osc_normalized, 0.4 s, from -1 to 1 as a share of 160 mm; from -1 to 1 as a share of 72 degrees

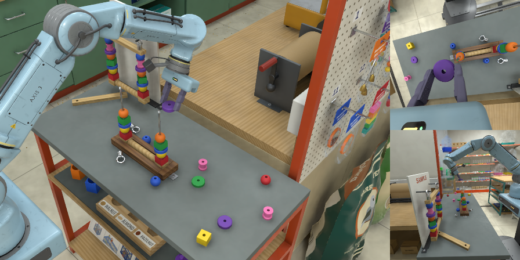R 581 -71 267, -50 -1 -87, 0 100 -1, 40. Camera -66 -765 963, 57 51 -65, 68 -73 2

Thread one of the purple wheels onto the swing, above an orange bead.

[-0.070, 0.120, -0.022, 0.000, 0.000, 0.000, 0.13]
